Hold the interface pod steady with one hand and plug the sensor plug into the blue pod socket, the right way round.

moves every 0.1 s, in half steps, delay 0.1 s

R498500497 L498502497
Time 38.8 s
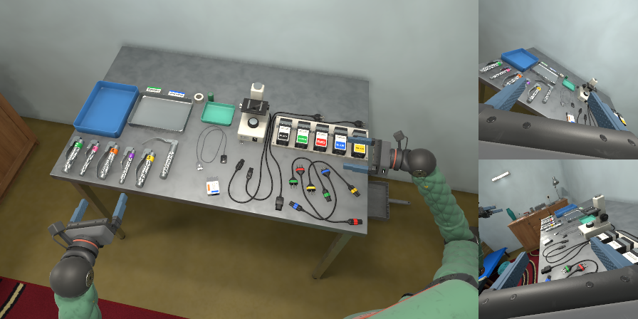C558 R582740409405517528530515594110e706827361 L408714353505520598596471501110e409809229

R501498497 L503498496
R497492499e504500486 L497494499e493482508
R496484500e502490487 L496486500e495474507
R497474499e503480485 L497474499e495464507
R496466497e505472484 L499466498e495456507
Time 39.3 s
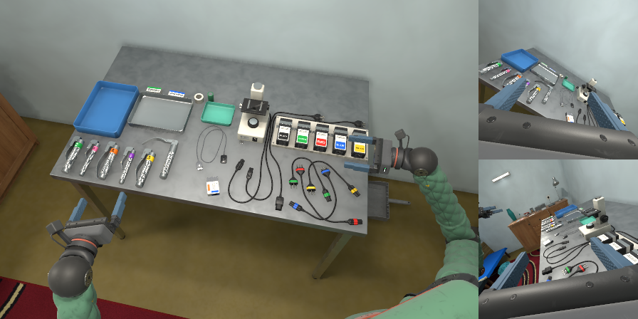C558 R583737409405517528530515594110e707823362 L408711353505520598596471501110e409805229

R496456497e504464486 L498458497e494448506
R498450497e504458491 L498452497e492442507
R500444496e506456494 L500446496e489438509
R498448497e505460493 L500450496e490442508
R498454497e505464488 L500456496e492446507
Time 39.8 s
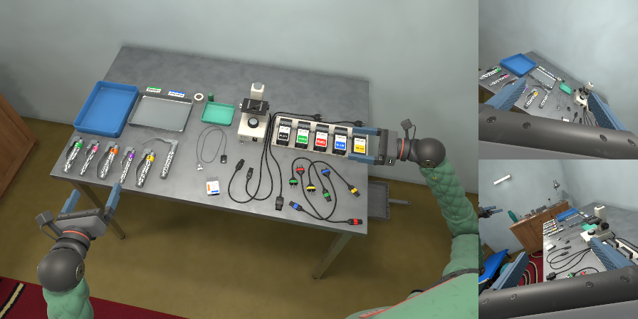C558 R583725409405517528530515594110e707813362 L408699353505520598596471501110e408795229

R498456497e504466486 L498458497e495448507
R498460497e505468484 L498462497e495452507
R496458497e503468485 L498460497e495450507
R496454497e504464486 L498458497e495446507
R498456497e505464484 L500460496e494448506
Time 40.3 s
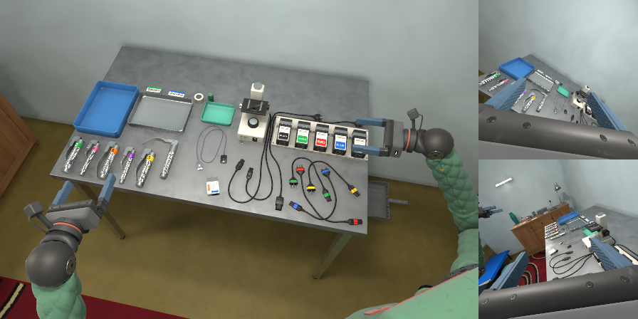C558 R583714409405517528530515594110e706802363 L408688353505520598596471501110e408784229

R498458497e506466483 L500460496e495448507
R498454497e506464485 L498454497e493446508
R498456497e505464484 L498456497e493446508
R498456497e506464485 L498458497e493446508
R498456497e505466484 L498460497e495448507
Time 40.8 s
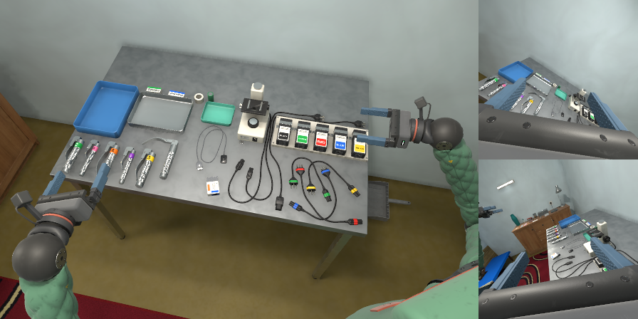C558 R583701409405517528530515594110e707788363 L408675353505520598596471501110e408770229

R496456497e505466484 L498458497e495448507
R496456497e505464484 L498456497e495446507
R498456497e505464484 L500458496e493446508
R498456497e505466484 L500460496e493448508
R498454497e506464485 L498456497e493446508
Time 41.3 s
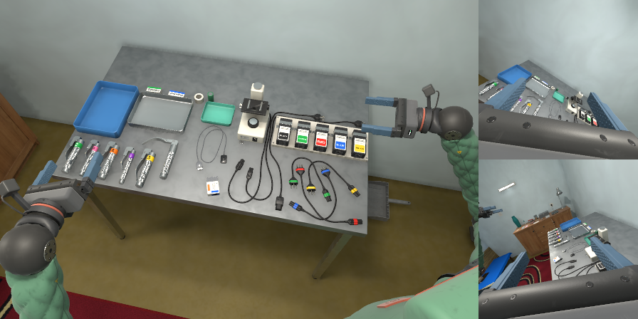C558 R583691409405517528530515594110e706778363 L408665353505521598596471501110e408761229

R498458497e506466483 L498458497e493448508
R498458497e506466483 L498458497e493448508
R496460497e506468483 L498462497e495450507
R496458497e505468484 L498462497e495450507
R498456497e505466484 L498458497e495448507
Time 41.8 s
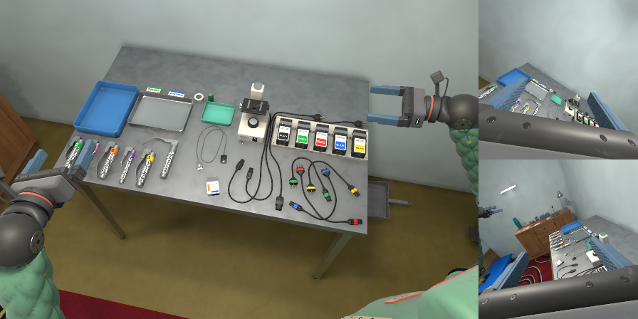C558 R583680409405517528530515594110e707767363 L408654353505521598596471501110e408749229

R498458497e505466481 L500460496e495448507
R498468497e506472474 L500468496e498456505
R498474497e506480474 L498476497e498464505
R497484495e506490478 L498486497e497474506
R495492496
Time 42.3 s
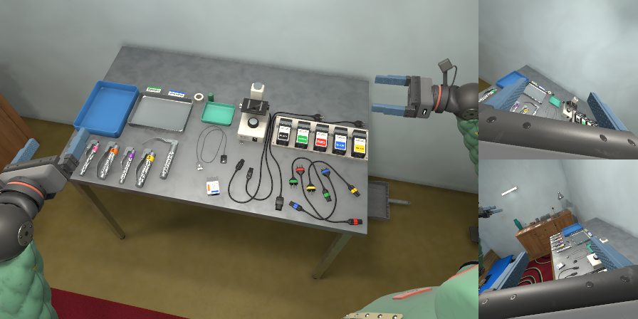C558 R583671409405517528530515594110e706757362 L408645353505520598596471501110e409739229

hold
hold
hold
hold
R492504498499502498460 L503512501497500499460
R484512500498502497460 L512530509491500500460
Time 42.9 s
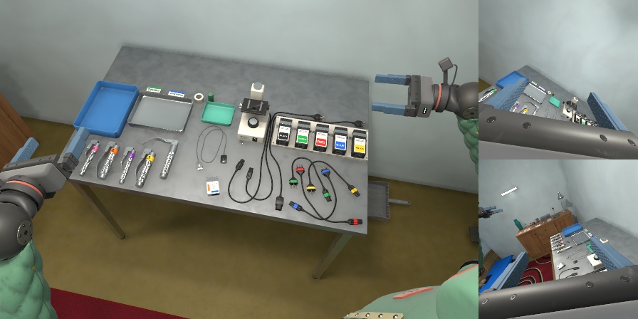C558 R583671409405517528530515594110e706756362 L408644353505521598596471501110e409739228

R474520503494502494460 L523558521483502503460
R468526504492504490460 L534580532476502502500
R460532506491506489473 L539592538471502502479
R453538506489508488500 L546598541469504501500e486476519
R447544507488508486500 L546600541467504502500e485478531
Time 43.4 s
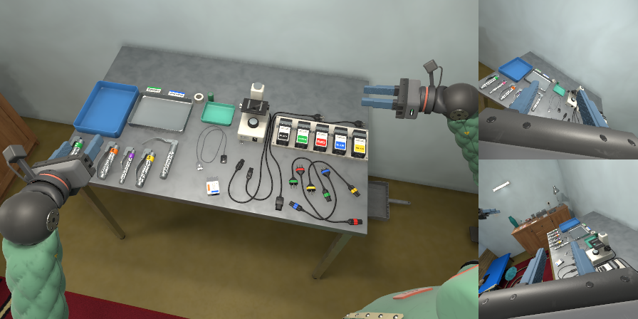C558 R576677410408524530534518592044e704755366 L415660361506537593596473505068e408737226

R442546507488508486500 L546598541467502502500e486480540
R442548507487508484500 L545596539467502502500e487482551
R440548508486508483500 L547598540467504502500e492490564
R443548509487508484500 L545596539467504502500e497496573
R442548507487510484500 L546598541467502502500e502502581
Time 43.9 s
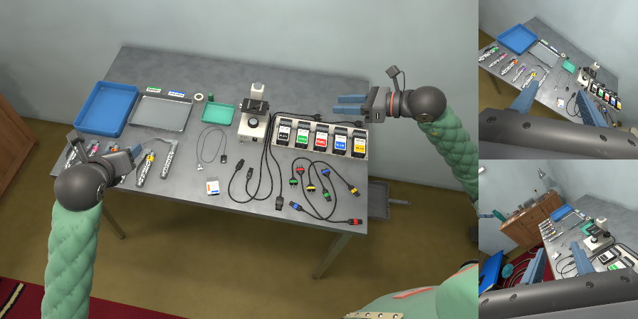C558 R561689414414540533544524587044e693754376 L428686373507563578597477510068e406733233

R440548508486510483500 L547596540467502502500e507508587
R442546507486508483500 L546594538467504502500e514512591
R442546507485508485500 L546596538467504502500e519516592
R441546505485508485500 L545596537469502501500e524518592
R441546505486510483500 L545596537470502503500e526520593
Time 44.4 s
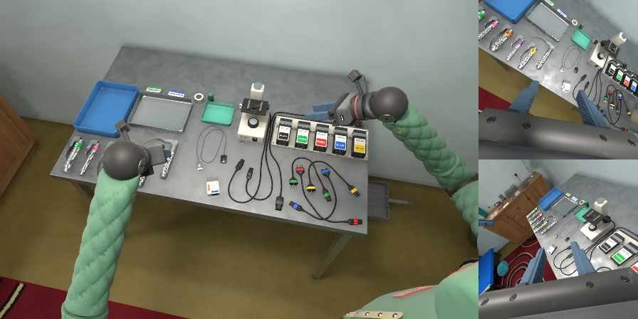C558 R546702417424555533554528579044e677755384 L440712384507583555598483513068e408736250

R442544507487510484500 L544594537470504503500e531518593
R442548507487508484500 L544598537467504502500e535520595
R442548507486508483500 L544596537469502501500e524500588
R442546507486510483500 L543598536470502503500e516488583
R441544505487510484500 L540594535471502502500e512478580
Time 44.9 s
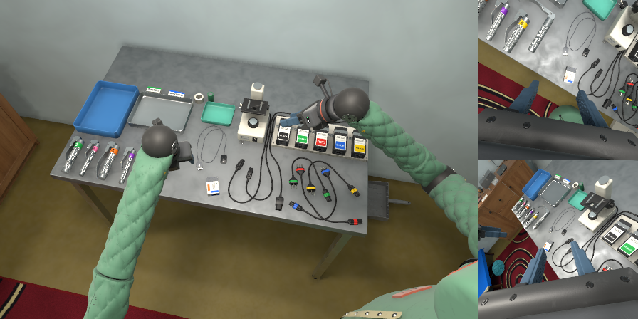C558 R531715420435570530564529571044e659756390 L452738395506596528598489515068e414739269

R441548505487508484500 L541598532471502502500e519482583
R446546505487508484500 L541594532471502502500e523480586
R448542506488508486500 L541596532471502502500e530484586
R453538506489508488500 L539596533474502503500e540496588
R459534504490506490500 L537594530476502502500e539490586
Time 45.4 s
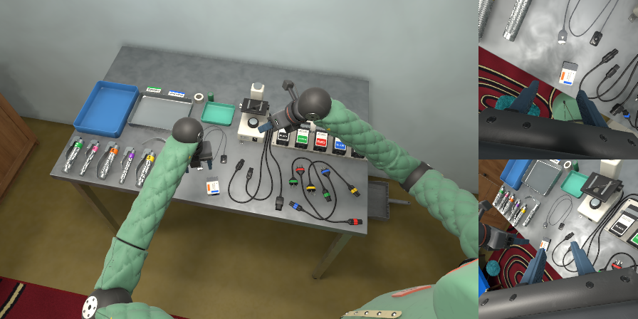C558 R516727422448582525574527562044e641757393 L463764405504600501599496515068e417734287

R466528501492504490500 L531584526478502501500e541494578
R474520498493504492500e491494505 L520560519485502502500e539502563
R480514497e506488510 L517542509491502500500
R490506499499502498500 L506518503496500500500
hold
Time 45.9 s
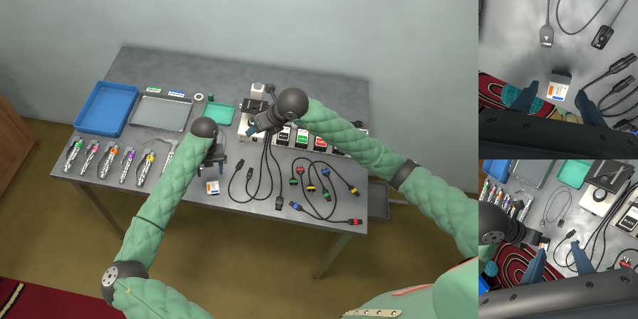C558 R508734423456587521578526557044e633755395 L471783411502599484599500514068e424734300

hold
hold
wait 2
R498500497 L498502497
R497500495
hold
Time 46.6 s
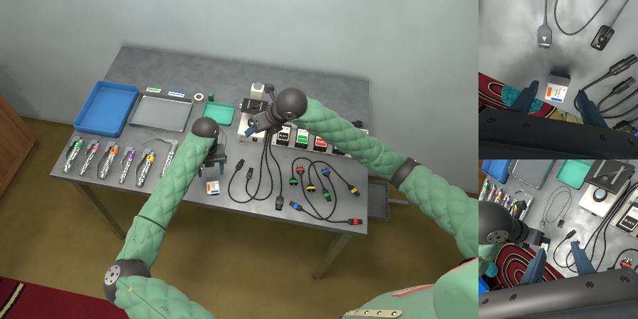C558 R508734423456587521578526556044e633755395 L471784412502598483599500514068e425734301

L500500496
hold
hold
L500516496
L502532495
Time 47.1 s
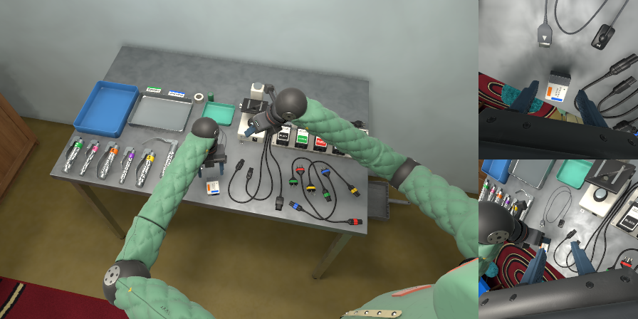C558 R508734423456587521578526556044e633755395 L471784411502598483599500514068e425734301

L502548492
L501552490
L501542490
L501526493502500499500
hold
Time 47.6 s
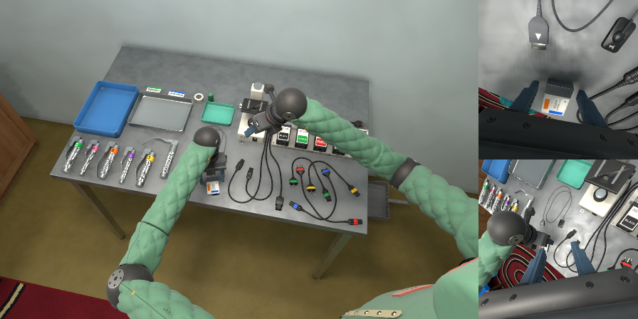C558 R508734423456587521578526556044e633755395 L471795410502598483599500514068e426738299

hold
L499500498
L499502498500500500462
hold
hold
hold
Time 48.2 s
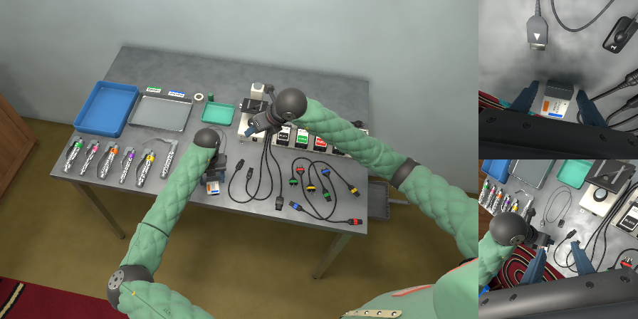C558 R508734423456587521578526556044e633755395 L471796410503599483599500514061e427739299

hold
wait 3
L496496497500496500500
L496494497500488500500
L494490497500480500500
L491490496500472500500
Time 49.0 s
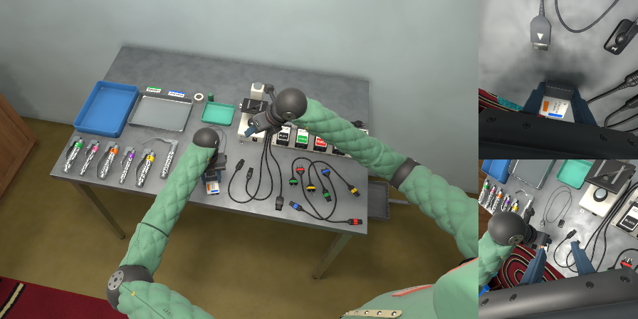C558 R508734423456587521578526556044e633755395 L471795410503599483598500518044e426739298

L490492494500466500500
L490496494500462500500
L492500493500462500500
R498502497 L493500495500460500500
R496506497499500498500 L493502495500460500500
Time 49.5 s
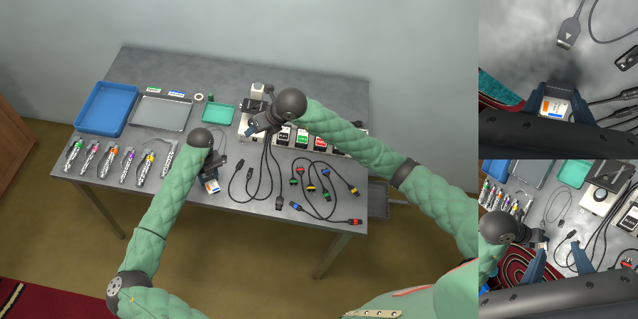C558 R508734423456587521578526556044e633755395 L469793409508598485588500547044e426741295

R492510498498502497500 L492500493500462500500
R488510500498502497500 L492500493500462500500
R486512499496502497500 L492502493500462500500
R478518501494502494500e502484512 L490500494500462500500
R469526501492504490500e500470525 L492500493500462500500
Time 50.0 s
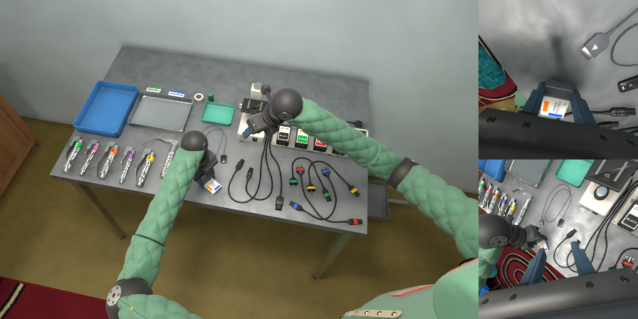C558 R506736424458589520580525555044e630755395 L467793408513598488566500575044e426744291

R465528503492506490500e490476519 L491500496502462499500
R465532503492506490500 L492502493500462500500
R461530504490506490500 L490500494500460500500e514520497
R458532503489506488500e475482512 L492502493500460500500e517520497
R456534504489506488500e478466522 L492502493500462500500
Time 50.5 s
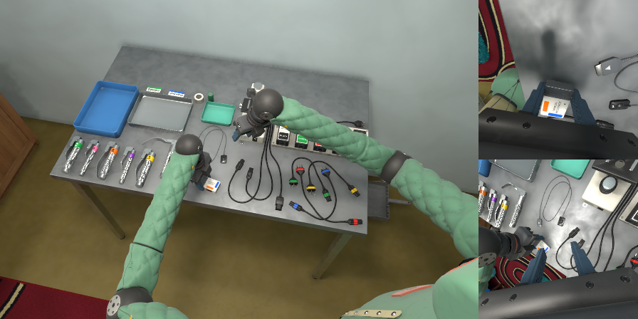C558 R497744425467593515584522549044e623750398 L465793407516598494536500593044e427748286

R458532507491508489500e475472516 L490498494501462502500
R457534505490508487500 L490500494500460500500
R455534502489506488500 L490500494500460500500
R455534502489506488500 L490500494500462500500
R458536503490506490500e464480506 L492502493500462500500
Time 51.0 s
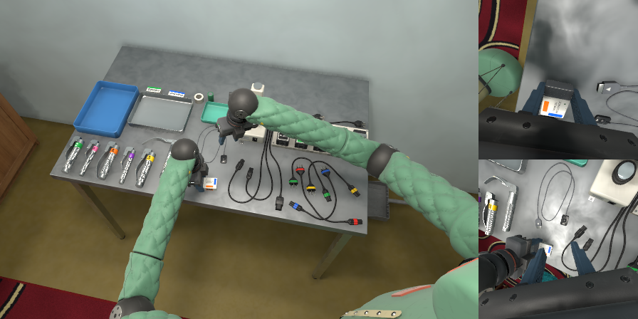C558 R486752427478597507589517542044e610744401 L462793406517599500500500600044e428752282

R459536504491506489500e471468514 L491500496502462499500
R460536506491506489500e466472510 L491500496502462499500
R459538504490506490500 L490502494500462500500
R460536502490506490500 L490500494500462500500
R463538503491506489500 L490500494500460500500
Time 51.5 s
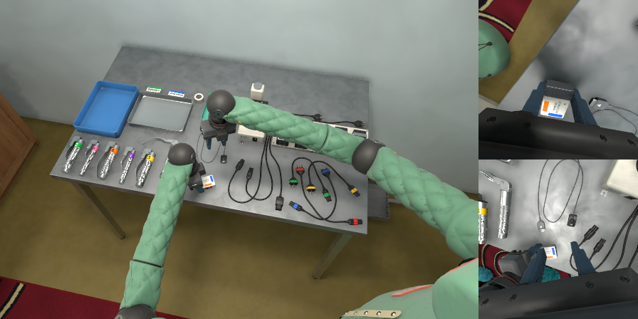C558 R475762429489599498593511535044e598738401 L460793405516598506466500594044e429755277

R464540502492506490500 L490500494500462500500
R464542502492506490500 L490500494500462500500
R465542503492506490500 L490500494500462500500
R467540502493506492500 L490502494500462500500
R471538502494504494500 L490502494500462500500
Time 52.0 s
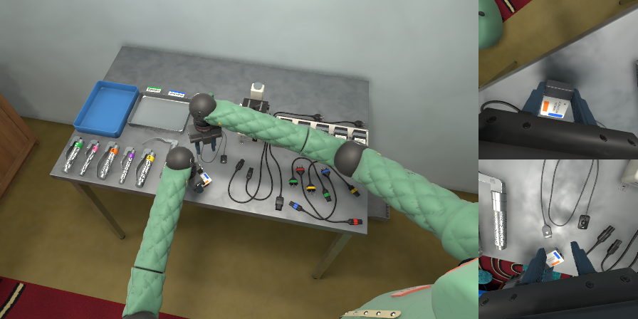C558 R465773430498599490595505530044e583736397 L457793404513599511435500576044e431759274

R475538500494504494500 L490500494500460500500
R478536501496504493500 L489502492501462502500
R481528499497502495500 L490506494501464502500
R487516501498502497500 L493510495500468500500
R491512500 L498512497500474500500
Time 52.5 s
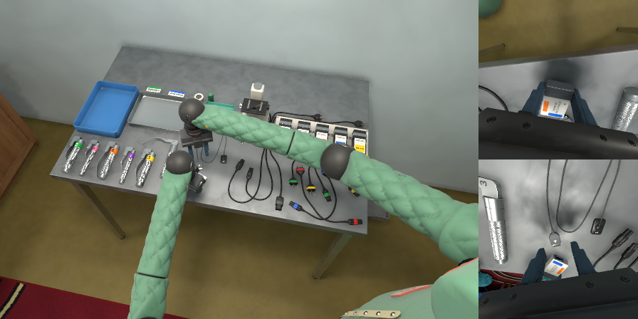C558 R459782431504599484597501526044e573733393 L455794403508599515413500549044e434763271

R493512499499500498500 L499510498502484499500
R495508498499500498500 L499506498
L498504497500498500500
hold
hold
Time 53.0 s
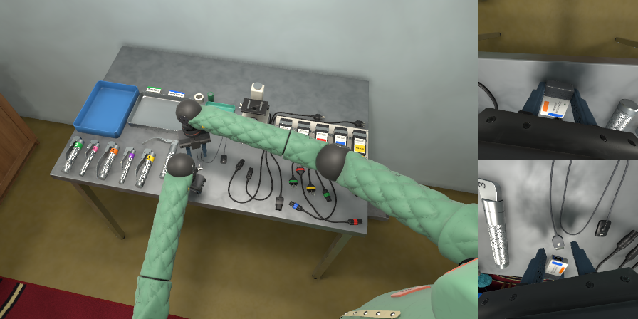C558 R457784431505598483597499525044e569732392 L454796403506599516407500537044e436765270

R500516496
R499532494
R499546489
R499550489501502502500e507526487
R500540491
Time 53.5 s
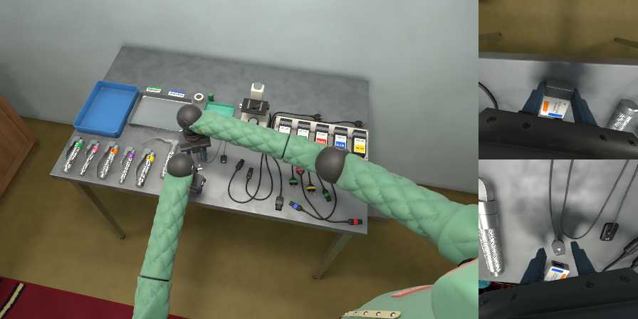C558 R457791430505598483597500525044e569734391 L454796403506598516407500537044e436765270

R501524493
hold
hold
R501504497500500500468
hold
hold
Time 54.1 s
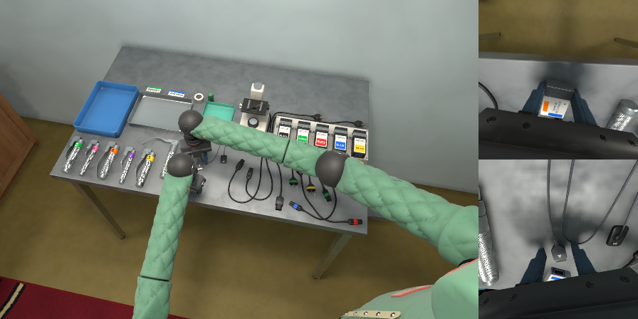C558 R457796429504599483597500525044e570737389 L454796403506598516407500537044e436765270

hold
R498504497
hold
L499502498
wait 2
R500498496500504500500
R501492493500510500500
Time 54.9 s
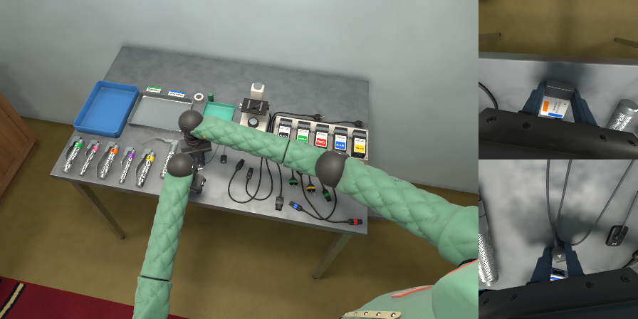C558 R458796429504599483597500524023e570737389 L454796403506599516407500537044e436765270

R502494492500520500500
R505496488500530500500
R508500486500536500500
R507502484500538500500
R506502485500538500500
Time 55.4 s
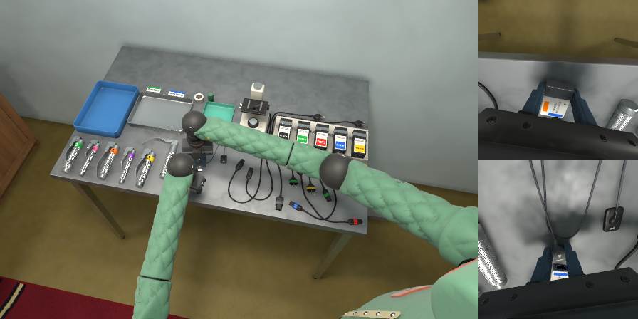C558 R459795427499599483600500497023e575742389 L454796403506599516407500537044e436765270

R506502485500538500500
R507502484500538500500e525532488
R507502487500536500500
R505504488499526498500
R502502495500516500500
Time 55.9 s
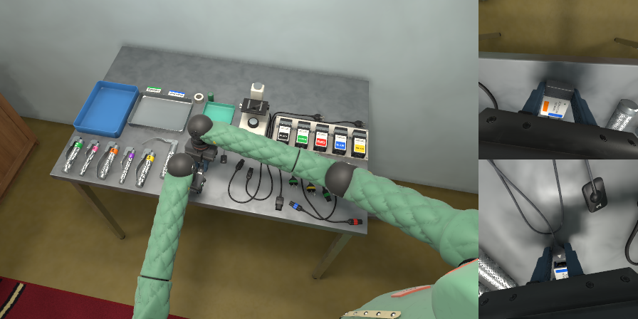C558 R461795424494598484594500466023e579748386 L454796403506599516407500537044e436765270

R500500496500508500500
hold
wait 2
R500500496
R498498492502500499500
R497500490
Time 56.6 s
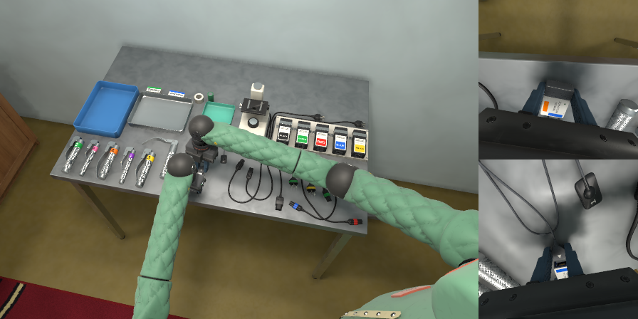C558 R461795423493598484593500463023e580749386 L454796403506599516407500537044e436765270

R495500491
R498500492
R498500492
R496502489
R494502485
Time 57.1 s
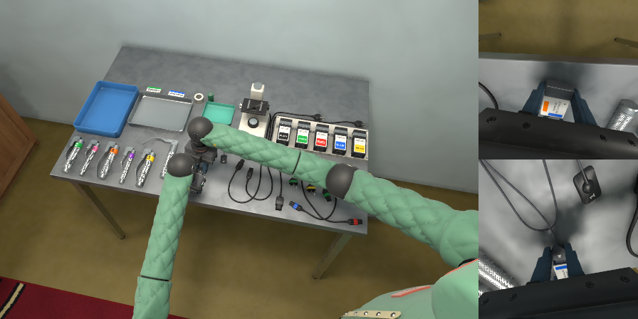C558 R460795422494599485593500463023e579749385 L454796403506599516407500537044e436765270

R492502482
R493502479
R492502477
R491502475
hold
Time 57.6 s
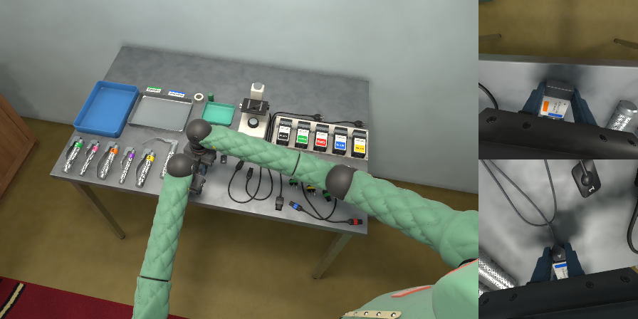C558 R459795420494599486593500462023e579750384 L454795402506599515407500537044e436765270

hold
R497502490
R499502498
R502502503
R503502505
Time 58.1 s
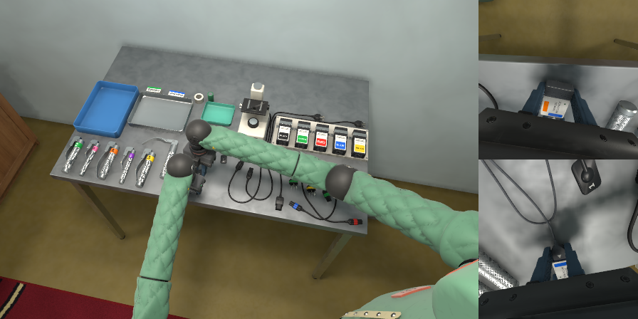C558 R459795420494599485593500463023e579750384 L454796402506599515407500537044e436765270

R502502503
hold
hold
R500500500502500499521 L498502497500500500524
hold
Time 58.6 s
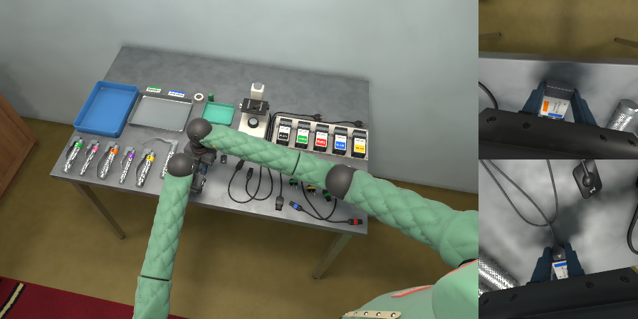C558 R460795420494599484593500463023e579750385 L455796403506599516407500537044e436765270

hold
R499502498500500500500
hold
R501500497
R501498497 L501498497
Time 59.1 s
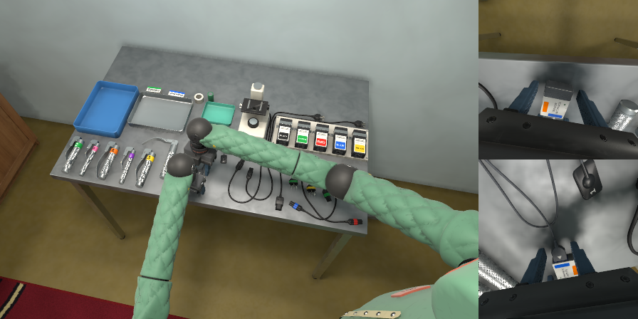C558 R460795421494599484593500463044e579750385 L454796403506599516407500537068e436765270

R499492498 L501492497
R499484498 L499484498
R501464497 L499466494
R503446496 L500446491
R506424490 L502424483
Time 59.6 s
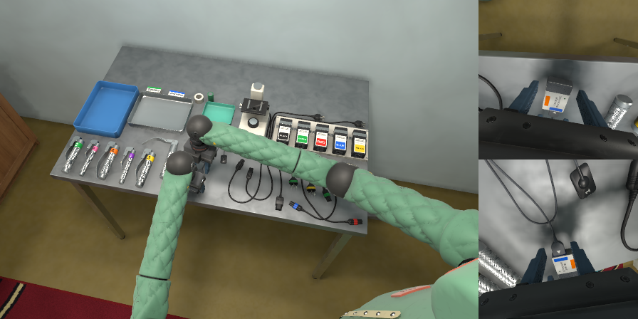C558 R460789421494599485593500463044e580749386 L454790403506599516407500537068e435764270

R507416484 L506416478
R506430485e520472532 L507432480
R503452489e519474530 L504452486
R504480495 L501478493
R501494497
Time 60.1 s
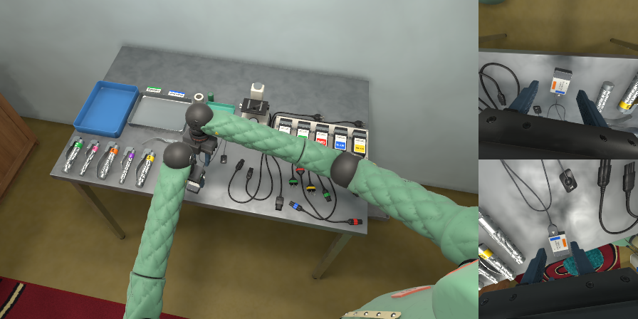C558 R462772418494599485593500463044e582743392 L456773399506599516407499537068e432760271

L498502497
R498500497
hold
hold
hold
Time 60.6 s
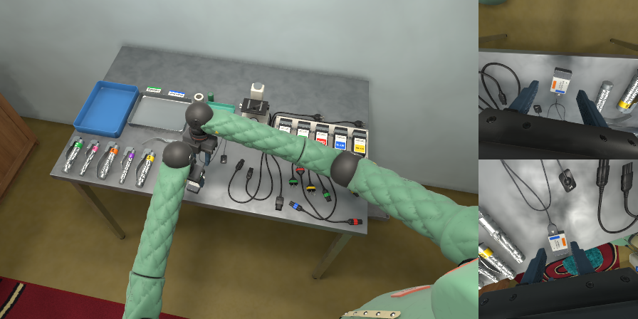C558 R462772418494599484593500463044e582742392 L456773399506599516407500537068e431760271

R498502497
hold
hold
hold
hold
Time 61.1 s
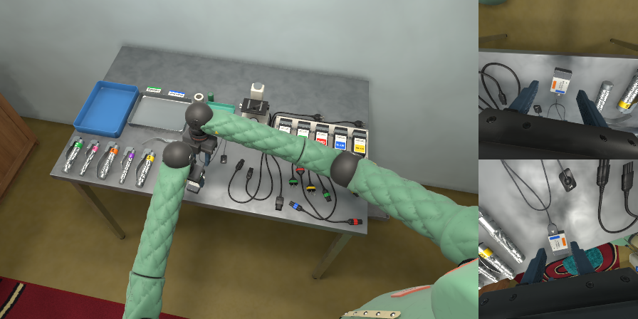C558 R462772418494599484593500463044e582743392 L456773399506599516407500537068e431760271

hold
